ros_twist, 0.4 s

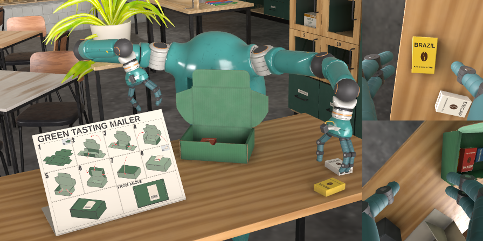R 421 -144 964, -3 34 -94, -10 93 34, 69, tips 0 -44 146, 12 43 147, -12 42 147. L 598 568 878, 16 -13 -98, -60 -80 1, 85, tips 0 52 145, 12 -50 147, -12 -50 147. Base. Camera 2210 726 1608, -87 -36 -34, -36 93 -5

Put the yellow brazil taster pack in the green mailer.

right_twist: {linear: {x: 0.000, y: 0.000, z: 0.000}, angular: {x: 0.00, y: 0.00, z: 0.00}}
right_gripper: {position: 0.069}
right_thumb: {thumb_x: 0.000, thumb_y: 0.000, thumb_z: 0.000}
right_index: {index_x: 0.000, index_y: 0.000, index_z: 0.000}
right_middle: {middle_x: 0.000, middle_y: 0.000, middle_z: 0.000}
left_twist: {linear: {x: -0.009, y: -0.009, z: -0.135}, angular: {x: 0.00, y: 0.00, z: -0.03}}
left_gripper: {position: 0.074}
left_thumb: {thumb_x: 0.000, thumb_y: -0.012, thumb_z: 0.000}
left_index: {index_x: 0.000, index_y: 0.021, index_z: 0.000}
left_middle: {middle_x: 0.000, middle_y: 0.020, middle_z: 0.000}
cmd_vel: {linear: {x: 0.000, y: 0.000}, angular: {z: 0.000}}
